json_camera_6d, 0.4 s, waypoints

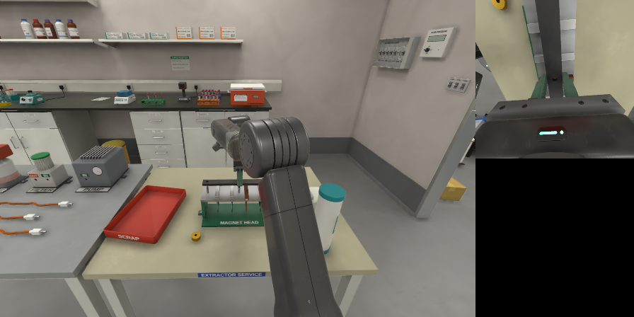R 7 88 824, 0 89 46, -2 -45 89, 30. Camera 625, 0 -89 -46
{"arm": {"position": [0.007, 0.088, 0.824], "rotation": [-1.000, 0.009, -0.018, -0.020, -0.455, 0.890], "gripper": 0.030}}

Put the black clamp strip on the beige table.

{"arm": {"position": [0.026, 0.113, 0.749], "rotation": [-1.000, 0.009, -0.018, -0.020, -0.456, 0.890], "gripper": 0.000}}
